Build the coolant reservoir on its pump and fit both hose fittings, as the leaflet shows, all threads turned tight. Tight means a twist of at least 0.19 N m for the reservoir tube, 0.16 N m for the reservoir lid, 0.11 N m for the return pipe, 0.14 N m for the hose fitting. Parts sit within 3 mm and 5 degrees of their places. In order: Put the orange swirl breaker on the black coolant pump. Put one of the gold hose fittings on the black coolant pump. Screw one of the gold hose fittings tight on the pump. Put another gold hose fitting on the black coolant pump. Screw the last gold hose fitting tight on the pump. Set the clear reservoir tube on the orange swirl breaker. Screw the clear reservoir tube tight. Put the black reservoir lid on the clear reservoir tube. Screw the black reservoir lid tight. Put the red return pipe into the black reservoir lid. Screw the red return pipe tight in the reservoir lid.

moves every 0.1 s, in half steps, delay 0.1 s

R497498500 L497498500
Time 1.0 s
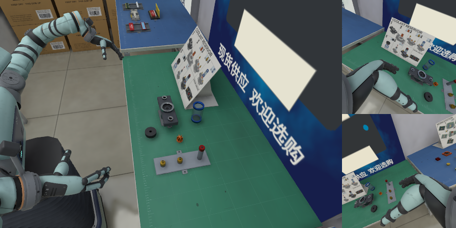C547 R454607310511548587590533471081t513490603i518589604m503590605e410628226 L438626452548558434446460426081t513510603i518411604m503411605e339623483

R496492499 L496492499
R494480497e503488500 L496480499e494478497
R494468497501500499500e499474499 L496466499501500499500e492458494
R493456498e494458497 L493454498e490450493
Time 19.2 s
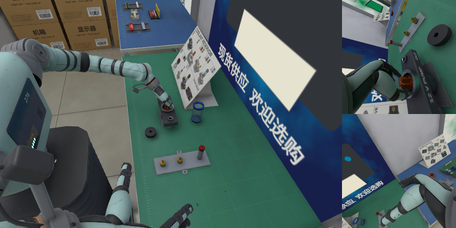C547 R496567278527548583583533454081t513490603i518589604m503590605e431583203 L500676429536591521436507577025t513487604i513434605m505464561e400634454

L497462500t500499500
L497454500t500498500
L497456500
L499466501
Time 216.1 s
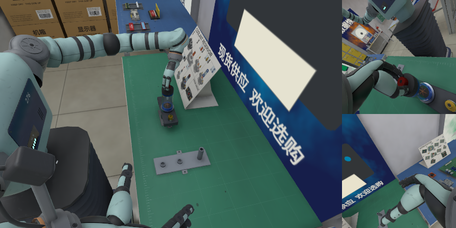C547 R497567278527548583583533454081t513490603i518589604m503590605e431583203 L500647429500600498524501597021t514477604i520443605m506444605e437608448

L496498501500410500500t500504500i499496500m500496500
L496498501499400499500t500505500i500496500m500496500e422528537
L497498500499398499500t499504500i500497500
L497498500499400499500
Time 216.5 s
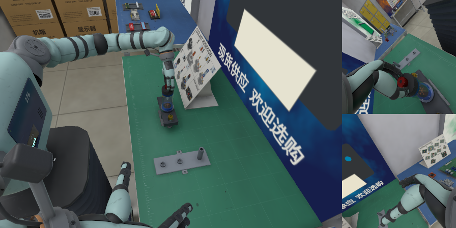C547 R496567279527548583583533454081t513490603i518589604m503590605e431583203 L500647429500600500457500590029t514482604i520440605m506440605e423613456

L499498499499400499500
L499498499500400497500e460488519
L497498497500400497500
L497498497499400499500
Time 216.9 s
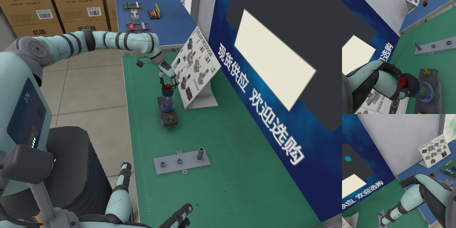C547 R496567279527548583583533454081t513490603i518589604m503590605e431583203 L500647429500600501407500536032t513483604i520439605m506439605e411612462

L499498499500400500500e521506490
L499498499501398499500
L499496501501398499500
L499498501503398500500
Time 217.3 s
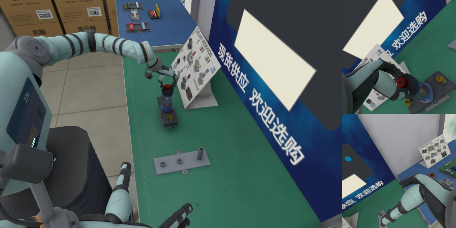C547 R496567279527548583583533454081t513490603i518589604m503590605e431582203 L500647429500600500408501461031t513483604i520439605m506439605e414612461

L500498500503402500500t500498500i500502500m500502500
L500496500503416500500t500495500i500505500m500504500
L499496501504432501500
L497496500503462503500i500505500m500504500
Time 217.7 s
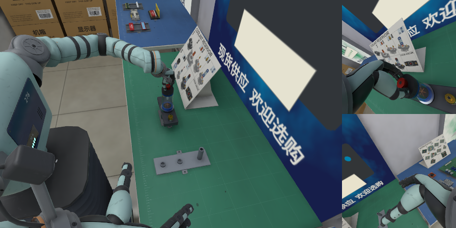C547 R496567278527548583583533454081t513490603i518589604m503590605e431582203 L500647429501600501453501412026t513480604i520442605m506441605e428612454

L497496500501488501500t500502500i500505500m500504500
L497496503m500504500
Lt500499500i500501500m499500500
L497498500500504500500t501492499i499502499m500502499
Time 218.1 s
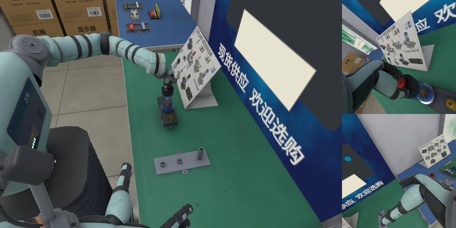C547 R496567278527548583583533454081t513490603i518589604m503590605e431583203 L500647429500600502463501407022t513481604i520447605m506445605e432610452

L497498500500526500500t501485497i499505498m500504498
L497498500499554501500t501486497i499506498m500505498
L497498500499578501500t500487496
L496498501499594499500t501486496i499507498m499506498
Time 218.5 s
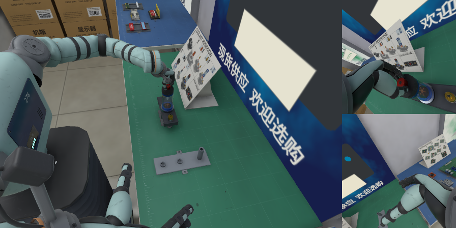C547 R496567278527548583583533454081t513490603i518589604m503590605e431583203 L500647428499600501439500421018t513477604i520447605m505446604e428613454

L496498501499600499500
L496498501499602499500t500487496m500506498
L499498501499602499500
L499498501499600499500
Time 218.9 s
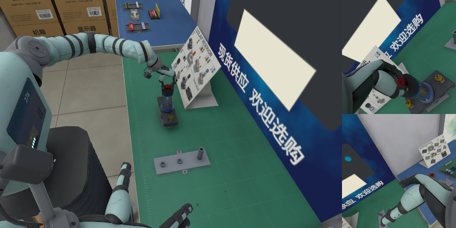C547 R496567279527548583583533454081t513490603i518589604m503590605e431583203 L500647428500600501401500484018t514477604i520447605m505446604e414614460

L497498503499600499500
L497498503499600499500
L500498503497600500500e531512486
L500496503499602501500
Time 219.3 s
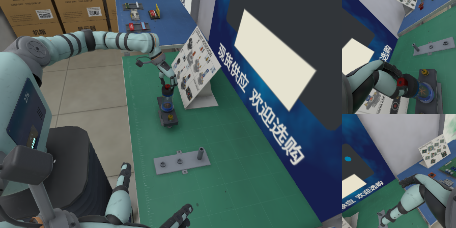C547 R496567278527548583583533454081t513490603i518589604m503590605e431583203 L500647429501600501418500557018t514477604i520447605m505446604e411612462

L500496503499602501500
L500496503499602501500
L499496501500602500500
L499496501500598500500t499491497i499506498m500505498
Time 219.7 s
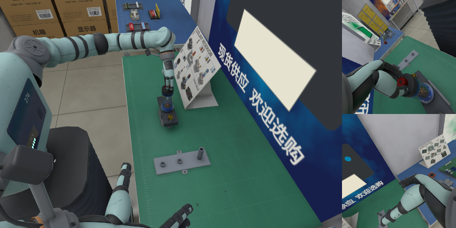C547 R496567278527548583583533454081t513490603i518589604m503590605e431583203 L500647429501600499481501598018t514476604i520446605m505446604e424613456

L500496503500582500500t500497499i500502499m500502499
L500494503500556500500t500501500i500499500m500499500
L499496501501510501500t500502500i500499500m500499500
L499496501501464501500t499502500i500499500m500499500
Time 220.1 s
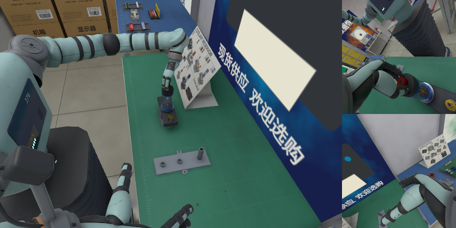C547 R496567278527548583583533454081t513490603i518589604m503590605e431583203 L500647429501600498530502595020t515477604i521444605m506444605e438608448

L496496501501430501500t499503500i500498500m500498500
L496498501500410500500t500504500i500497500m500496500
L496498501500402500500t500503500e420526539
L497498500499398499500i500497500
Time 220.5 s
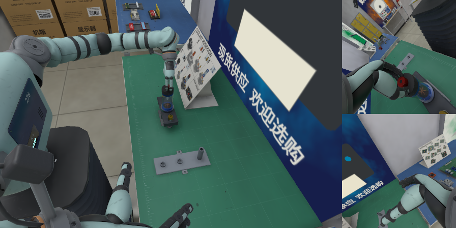C547 R496567279527548583583533454081t513490603i518589604m503590605e431583203 L500647429501600500476500597027t514481604i521442605m506441605e427612455

L499498499499398499500t499501501m500498500
L497498497499400499500i499498500
L496498499499400499500e457488519
L497498500499398499500
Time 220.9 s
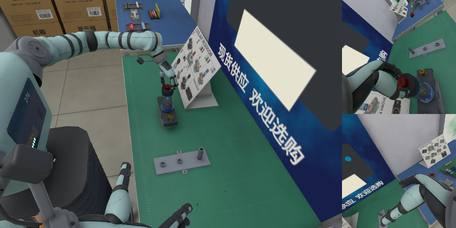C547 R496567279527548583583533454081t513490603i518589604m503590605e431583203 L500647429500600501415500553031t514482604i520439605m506439605e413612461

L499498499500398500500i500499500
L499498499501400499500t500501500
L499498499501400499500e538512482
L499498499501400499500
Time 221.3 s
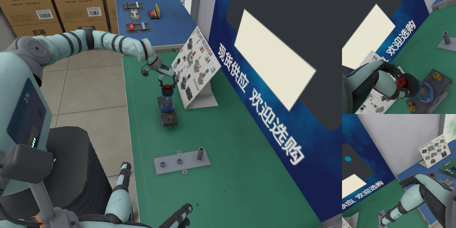C547 R496567279527548583583533454081t513490603i518589604m503590605e431583203 L500647429500600501402500479031t513482605i520439605m506439605e412610462

L500498500503398500500
L500498500503400500500t500497500i500503500m500502500
L500498500503414500500t500495500i500505500m500504500
L499496501503434500500
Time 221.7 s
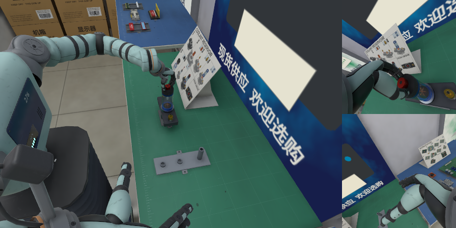C547 R496567279527548583583533454081t513490603i518589604m503590605e431582203 L500647429501600500443501418030t512482604i520440605m506440605e425612456

L497496500503462503500t501495500i500505500m500504500
L497498500501486501500t501500500i500505500m500504500
L497498503m500504501
Lt501497499i500500499m500499500
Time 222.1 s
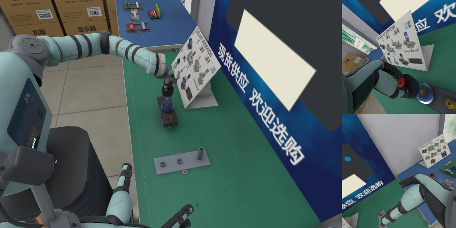C547 R496567278527548583583533454081t513490603i518589604m503590605e431583203 L500647428500600501464501407022t512479605i520446605m506445605e432609452

Lt501490498i499502499m500501499
Lt501484496i499504499m500504498
L497498500500514500500t501483495i499507498m499506497
L499498501500540500500t502483495i499508498
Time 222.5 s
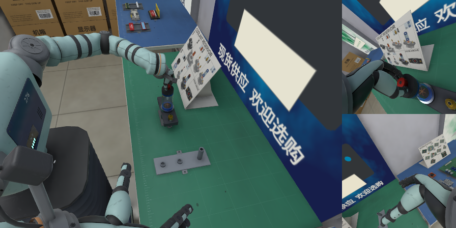C547 R496567278527548583583533454081t513490603i518589604m503590605e431583203 L500647428500600501462501407019t512477604i520446605m506446604e432609452

L497498503500568500500m500506498
L497498503500588500500
L499498501500598500500
L499498501499600499500t500485496
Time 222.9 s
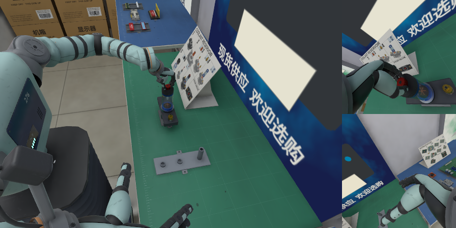C547 R496567278527548583583533454081t513490603i518589604m503590605e431583203 L500647428500600501420501440018t514477604i520446605m505446604e422614457

L499498501499602499500
L499498501499602499500
L499498501497600500500
L499498501497600500500e501506499
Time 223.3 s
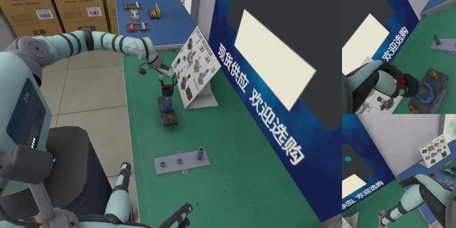C547 R496567279527548583583533454081t513490603i518589604m503590605e431583203 L500647429501600501400501504018t514477604i520446605m505446604e411612462

L499498501499602499500
L499498501499602499500
L499498501499600501500t498485495i499508497
L499496501499600501500
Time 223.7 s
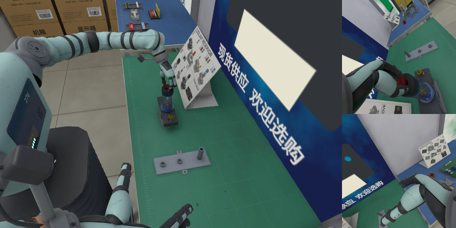C547 R496567278527548583583533454081t513490603i518589604m503590605e431583203 L500647429501600500437501578018t515476604i520446605m506446604e414613461

L499496501499602499500
L500496500500602500500
L500496500500592500500t499493498i499505499m500503499
L500496500500572500500t500501500i500501500m500501500
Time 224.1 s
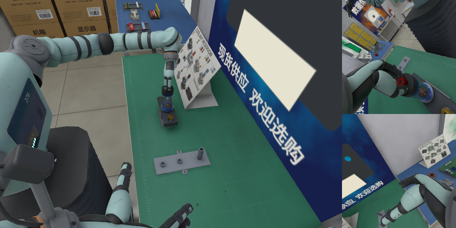C547 R496567279527548583583533454081t513490603i518589604m503590605e431583203 L500647429501600499508501600018t514475604i520445605m506445605e430611453

Li500499500m500499500
L499496501501488501500t500502500i500499500m500499500
L496496501501446501500t499502500i500498500m500498500
L496498501500418500500t500503500i500498500m500497500
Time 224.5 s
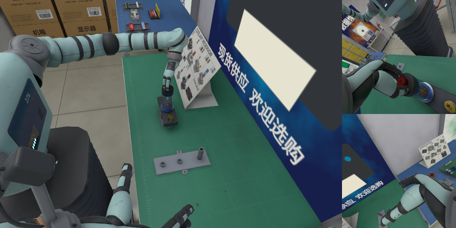C547 R496567278527548583583533454081t513490603i518589604m503590605e431583203 L500647429500600499519501598022t514478604i521443605m506444605e436608449

L496498501500404500500t499505500i500496500m500495500
L497498500499400499500i499496500e422522537
L499498499499400499500i499496500
L499498499499400499500
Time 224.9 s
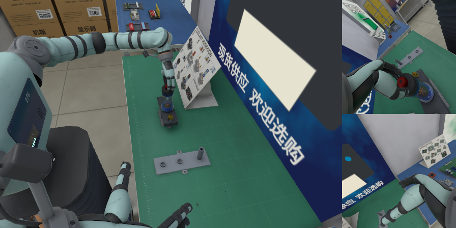C547 R496567279527548583583533454081t513490603i518589604m503590605e431583203 L500647429501600500449500586030t513482604i520440605m506439605e421613458

L499498499500400497500
L497498497500400497500e467488515
L496500499499400499500
L497500500500400500500
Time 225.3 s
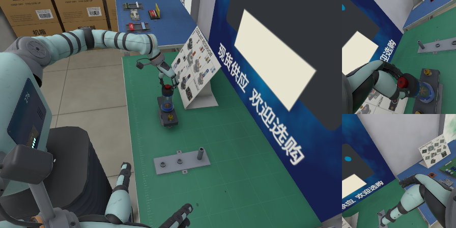C547 R496567279527548583583533454081t513490603i518589604m503590605e431583203 L500647429501600501404500527032t513483604i520438605m506439605e410610463

L500498500500400500500
L500500500501398499500
L499500501503400500500
L499498501501400501500
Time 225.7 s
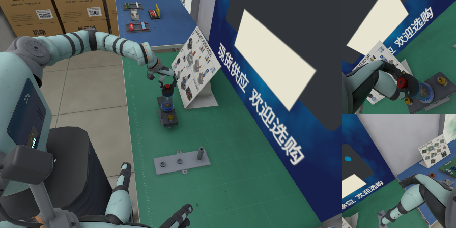C547 R496567279527548583583533454081t513490603i518589604m503590605e431583203 L500647429501600500412501453032t512483604i520438605m506439605e416610461

L499498501503408500500t500495500i500505500m500505500
L499498501503422500500
L497498500503446500500e544490474
Lt501496500i500505500m500505500
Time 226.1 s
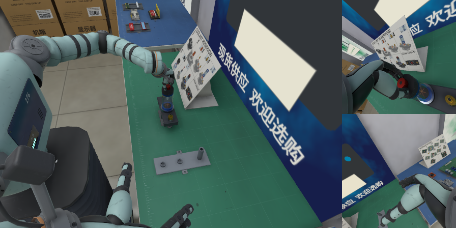C547 R496567278527548583583533454081t513490603i518589604m503590605e431583203 L500647429501600501457501410025t512480604i520442605m506443605e429609454

L499498501501496501500t501501500i500503500m500502500
Lt501495499m500502499
Lt502489497i499503498m499503498
Lt502484496i499505498m499505498
L499498501501504501500t502482495i499506498m499507498
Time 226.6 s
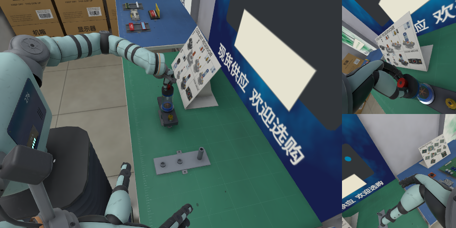C547 R496567278527548583583533454081t513490603i518589604m503590605e431583203 L500647429500600501462501408021t512479604i520446605m506445605e432609452

L499498501500526500500t503474491i499510497m500511496
L497498503499554501500t503474490i499511496m500511495
L497498503499578501500t504472488i498514495m500513494
L497500503499594499500m499514494
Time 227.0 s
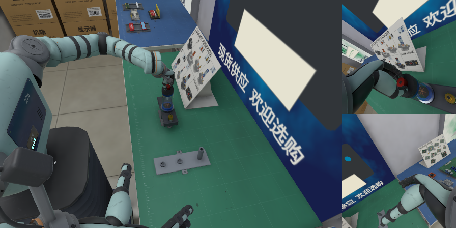C547 R496567278527548584583533454081t513490603i518589604m503590605e431583203 L500647428499600501444501417017t512476604i520447604m505446604e428612454

L497498503499600499500t503472488
L499498501500602500500
L499498501499602499500t501474489m501513494
L497498503499602499500t501475490i499512496m501512495
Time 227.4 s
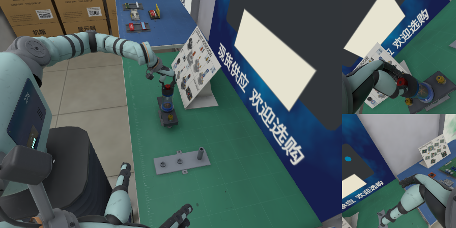C547 R496567278527548583583533454081t513490603i518589604m503590605e431583203 L500647428499600501403500476016t513476604i519447604m504447604e414612461

L497498503499602499500t501477491m501511495
L499498501499602499500t500478492i499511497m500511496
L500498503499602499500t500480493i499510497m500510496
L500498503499602499500t499483495i499508498m500509497
